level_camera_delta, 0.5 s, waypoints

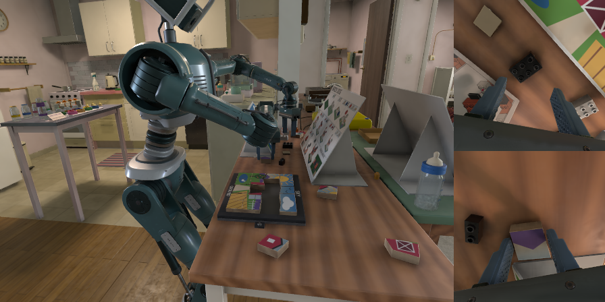R 146 380 1047, 1 99 14, -100 0 7, 47. L 288 330 1244, 1 100 -1, -36 1 93, 61. Base. Camera 405, -2 32 95, 100 5 0

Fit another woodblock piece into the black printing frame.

R500478500500500500493 L498468499500500500500 B501500500
